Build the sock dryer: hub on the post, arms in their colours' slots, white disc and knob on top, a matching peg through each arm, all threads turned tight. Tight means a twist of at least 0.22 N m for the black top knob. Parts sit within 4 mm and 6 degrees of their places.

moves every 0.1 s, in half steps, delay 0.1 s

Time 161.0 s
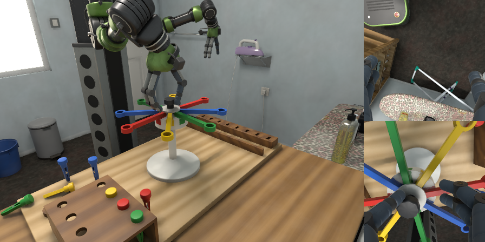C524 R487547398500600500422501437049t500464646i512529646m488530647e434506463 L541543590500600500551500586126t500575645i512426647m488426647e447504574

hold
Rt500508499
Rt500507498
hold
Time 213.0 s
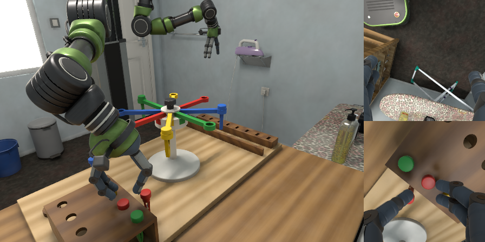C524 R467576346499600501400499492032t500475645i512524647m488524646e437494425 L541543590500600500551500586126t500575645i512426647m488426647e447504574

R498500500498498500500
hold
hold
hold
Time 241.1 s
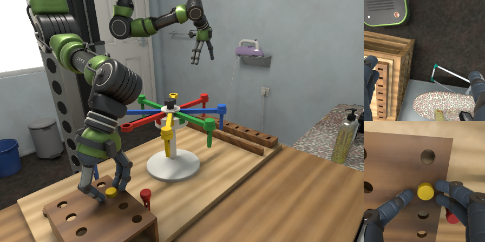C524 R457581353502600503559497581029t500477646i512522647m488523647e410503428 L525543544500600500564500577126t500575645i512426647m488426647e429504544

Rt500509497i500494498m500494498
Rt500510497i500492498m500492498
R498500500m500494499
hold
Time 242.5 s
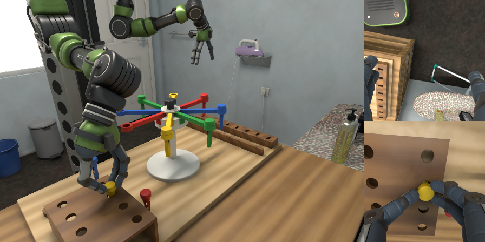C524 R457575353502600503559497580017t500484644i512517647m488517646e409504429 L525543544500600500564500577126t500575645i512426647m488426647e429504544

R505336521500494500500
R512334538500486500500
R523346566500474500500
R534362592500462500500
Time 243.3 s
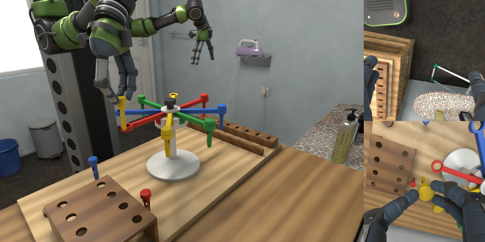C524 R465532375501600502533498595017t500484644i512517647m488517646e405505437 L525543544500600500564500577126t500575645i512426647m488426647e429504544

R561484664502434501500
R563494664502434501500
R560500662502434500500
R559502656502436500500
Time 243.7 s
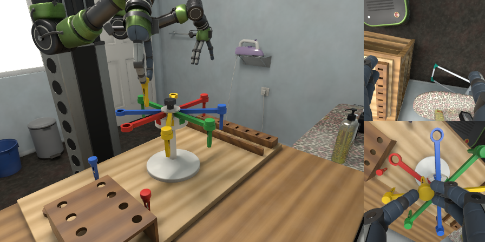C524 R475529401499600502497498600017t500484644i512517647m488517646e401506443 L525543544500600500564500577126t500575645i512426647m488426647e429504544

R555504649502438500500
R553504643502442500500
R549508634502446501500
R546510622502450500500
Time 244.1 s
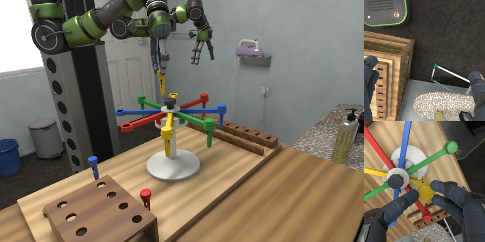C524 R484529424498600501464498593017t500484644i512517647m488517646e399506445 L525543544500600500564500577126t500575645i512426647m488426647e430504544

R537518602502458500500
R529524581502468500500
R517520551502480500500
hold
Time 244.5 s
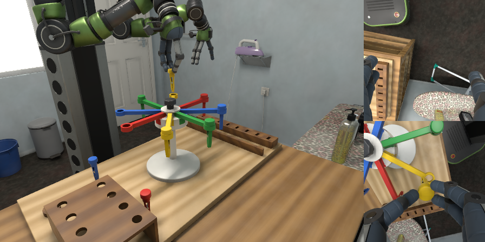C524 R490532440497600501444497583017t500484644i512517647m488517646e401506446 L525543544500600500564500577126t500575645i512426647m488426647e430504544

R501504510502496500500
hold
R498500500502500500500i500493498m500494499
hold
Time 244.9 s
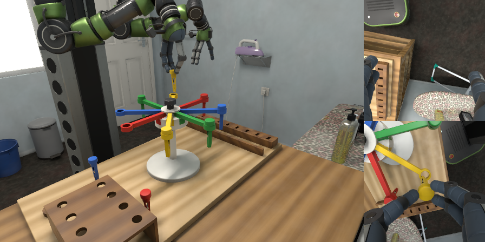C524 R491533443497600502442497581016t500484644i512517647m488517646e402506447 L525543544500600500564500577126t500575645i512426647m488426647e430504544

hold
R496518499504500501500
R496536499509500502500
R496554499
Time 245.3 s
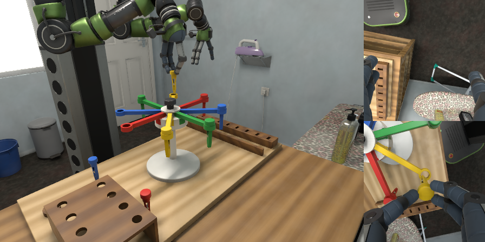C524 R491535443497600503442495581016t500483644i512517646m488517646e402506447 L525543544500600500564500577126t500575645i512426647m488426647e430504544

R496560499
R496562501502498501500
R496562501
R496556501
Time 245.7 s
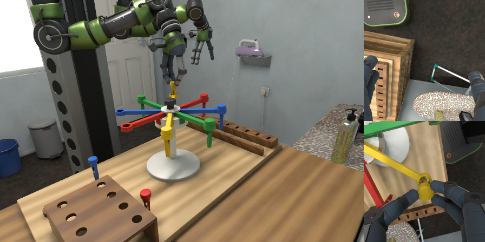C524 R491544442495600506442492581016t500483644i512517646m488517646e399506446 L525543544500600500564500577126t500575645i512426647m488426647e430504544

R496546499
R496528499
R496514499
hold
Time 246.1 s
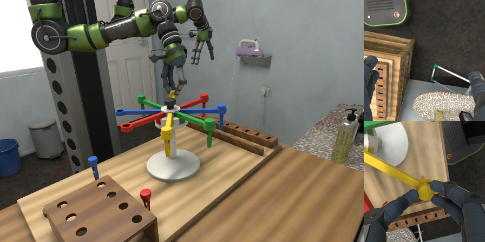C524 R491552442495600507442492581016t500484644i512517646m488517646e398506446 L525543544500600500564500577126t500575645i512426647m488426647e430504544

hold
R498500500t500504499i500495498m500496498
R498498500t500501500i500498500m500499500
Rt500499500i500501500m500501500
R498496500t500498500i500502500m500502500
Rt500497500i500503500m500503500
R496490501500502500500t500496500i500504500m500504500
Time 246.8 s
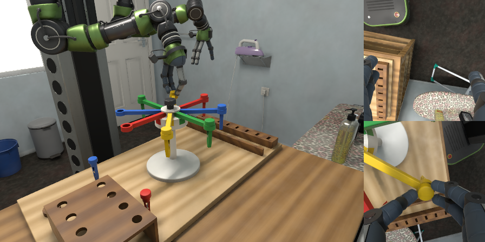C524 R491551442495600506442492581020t500482644i512518647m488518646e398506446 L525543544500600500564500577126t500575645i512426647m488426647e430504544

R487464497500506500500t500495500i500505500m500505500
R471438493498512500500t500496501
R430436479498530500500t500497501
R385454463496548501500
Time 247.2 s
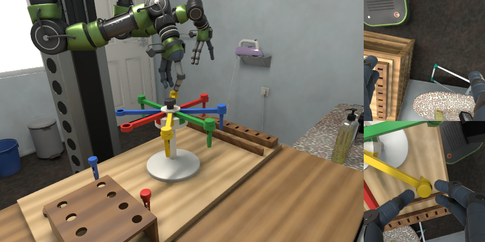C524 R489546442495600506445492583030t500476645i512523647m488523647e397506446 L525543544500600500564500577126t500575645i512426647m488426647e430504544

R353484451496564501500
R340508440496572501500t500499500
R343522427496576499500
R353530412496578499500
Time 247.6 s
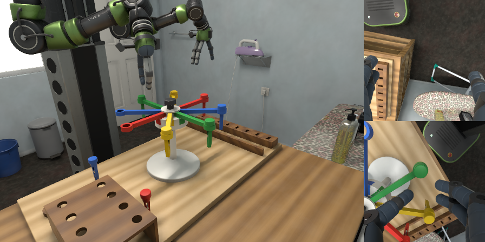C524 R467543434498600506476494597032t500475645i512524647m488524647e382506445 L525543544500600500564500577126t500575645i512426647m488426647e429504544

R369532393496578501500
R386534379496576501500
R404538366496574501500
R419546362496570501500
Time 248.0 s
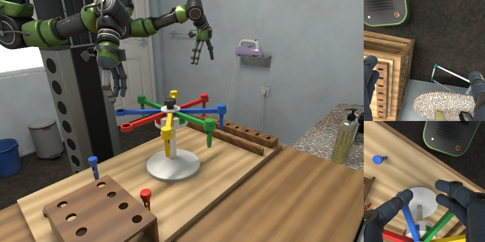C524 R446548416501600505519495598032t500475645i512524647m488524647e367502452 L524543544500600500564500577126t500575645i512426647m488426647e430504544

R436564370496562501500
R448582385498554500500
R461602413498540500500
R472612439498528500500
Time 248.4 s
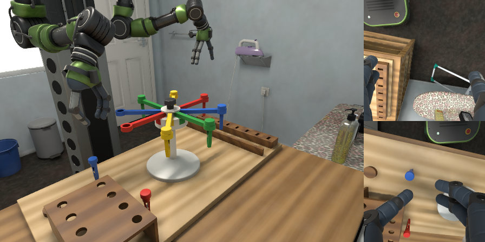C524 R436558396502600504551495586032t500475645i512524647m488524647e373503461 L525543544500600500564500577126t500575645i512426647m488426647e430504544

R482612463498516500500
R491600482
R496568493
hold
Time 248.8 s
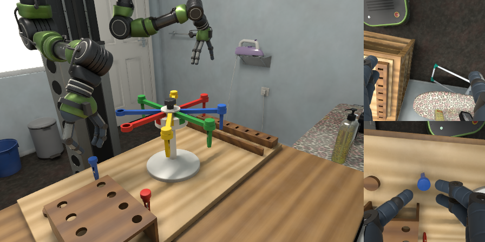C524 R433576390502600504559496581032t500475645i512524647m488524647e379504460 L525543544500600500564500577126t500575645i512426647m488426647e430504544

hold
hold
R498500500
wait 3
R498500499
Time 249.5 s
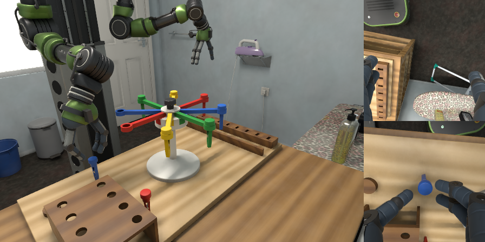C524 R433579390502600503559496581032t500475645i512524647m488524647e380504459 L525543544500600500564500577126t500575645i512426647m488426647e430504544

hold
hold
hold
R500520500
R500536502
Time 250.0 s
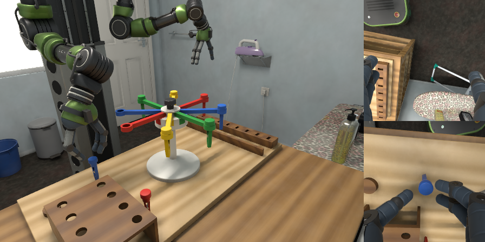C524 R433579390502600503559496581032t500475645i512524647m488524647e380504459 L525543544500600500564500577126t500575645i512426647m488426647e430504544

R500536502
hold
hold
hold
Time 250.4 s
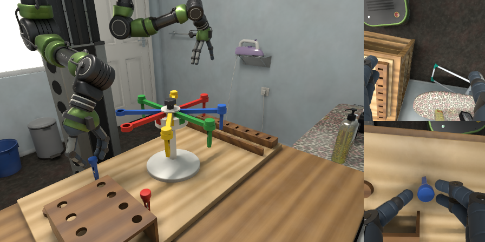C524 R433584390502600503559496581032t500475645i512524647m488524647e381504458 L525543544500600500564500577126t500575645i512426647m488426647e430504544

hold
Rt500504500i500495500m500496500
Rt500512500i500489500m500489500
Rt500503499i500497499m500497499
Rt500502500i500497500m500498500
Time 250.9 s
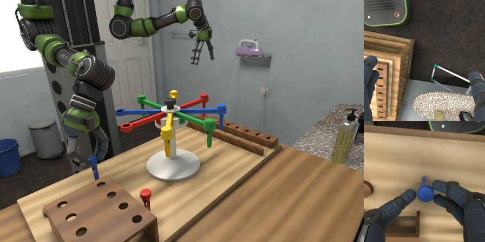C524 R433584390502600503559496581020t500481646i512518647m488518647e381505458 L525543544500600500564500577126t500575645i512426647m488426647e430504544

Rt500502500i500498500m500499500
Rt500507498i500494499m500495499
Rt500511497i500492498m500492498
Rt500511496i500491497m500491497
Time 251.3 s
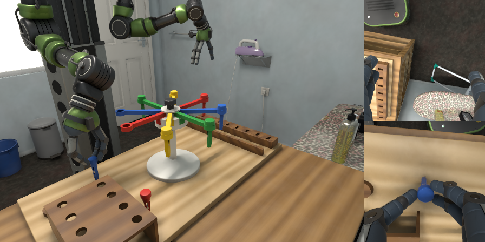C524 R433584390502600503559496581017t500483645i512516647m488517646e381505458 L525543544500600500564500577126t500575645i512426647m488426647e430504544

R498494500
R498462500
R500424502
R503378503500498500500
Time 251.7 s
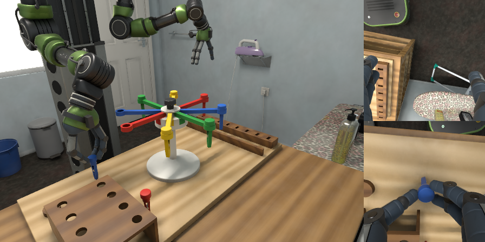C524 R433581390502600503559496581016t500484645i512516647m488517646e380504459 L525543544500600500564500577126t500575645i512426647m488426647e430504544

R506350509500496500500
R514334515500490500500
R525330525500482500500
R543338540500468500500
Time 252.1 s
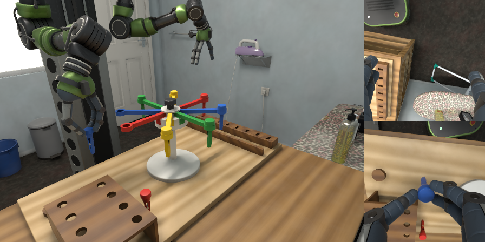C524 R435558391502600503556497583016t500484645i512516647m488517646e378504460 L525543544500600500564500577126t500575645i512426647m488426647e430504544

R562352558500456500500
R581374572502444500500
R586400577502440500500
R570454565502450501500
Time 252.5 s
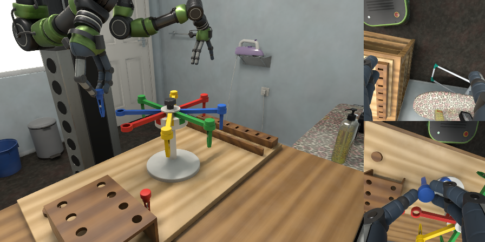C524 R445534400501600503535497594016t500484645i512516647m488517646e378504456 L525543544500600500564500577126t500575645i512426647m488426647e430504544

R549504545502466500500
R525528525
hold
hold
